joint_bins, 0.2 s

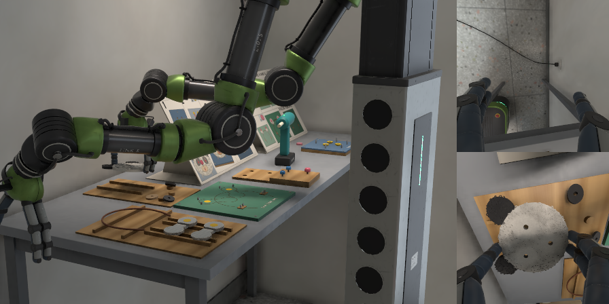R joints -35 24 73 -16 -59 -145, 588 118 78, -1 11 -99, -99 -10 0, 101, tips 0 -58 145, 12 61 146, -12 59 147. L joints 62 11 88 40 -72 112, 391 647 66, 12 12 -99, 99 -1 12, 126, tips 0 75 145, 12 -74 147, -12 -74 147. Torso joints 683. Base. Camera -563 1332 495, 55 -81 -23, -83 -56 0

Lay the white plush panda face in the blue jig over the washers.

132 113 171 127 98 164 173 128 128 128 128 128 128 128 128 128 128 128 128 128 128 128 255 128 128 128 128 128 128 128 128 128 128 128 128 128
